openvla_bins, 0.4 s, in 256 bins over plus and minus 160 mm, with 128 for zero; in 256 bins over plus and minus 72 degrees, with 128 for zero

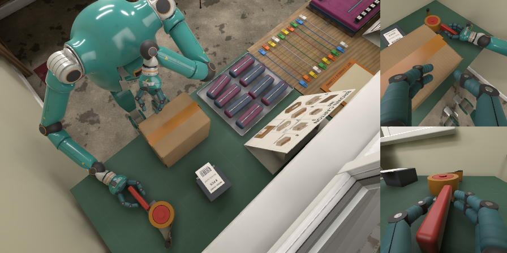R -227 320 1021, 84 52 -13, -54 79 -31, 40, tips 0 -29 146, 12 28 146, -12 28 147. L -163 -74 956, -6 88 47, -99 -10 7, 40, tips 0 29 145, 12 -28 146, -12 -28 147. Base. Camera 1096, -2 -38 -93

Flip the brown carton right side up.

116 107 93 128 127 128 190 128 105 128 128 152 128 128 152 128 129 128 128 128 128 128 85 128 130 128 128 126 128 128 127 128 128 128 128
